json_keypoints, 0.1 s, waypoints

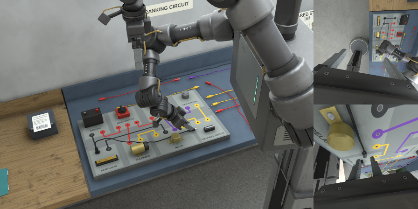R 257 -310 73, -61 -19 -77, 29 -96 1, 28. L 450 -81 590, 0 0 -100, 0 -100 0, 110. Base. Camera 454 837 1135, -4 -78 -63, -99 10 -5
{"right": {"points": [331.0, -286.4, 164.9, 250.4, -286.7, 72.9, 264.2, -332.3, 73.3]}, "left": {"points": [449.9, -81.0, 710.0, 449.8, -145.8, 589.9, 449.8, -15.8, 590.1]}, "base": [0.0, 0.0, 0.000]}

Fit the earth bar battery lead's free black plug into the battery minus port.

{"right": {"points": [323.0, -279.2, 136.1, 236.8, -289.4, 49.8, 254.9, -333.4, 50.1]}, "left": {"points": [449.8, -80.7, 710.0, 449.7, -145.6, 590.0, 449.7, -15.6, 590.1]}, "base": [-0.1, 0.0, 0.000]}
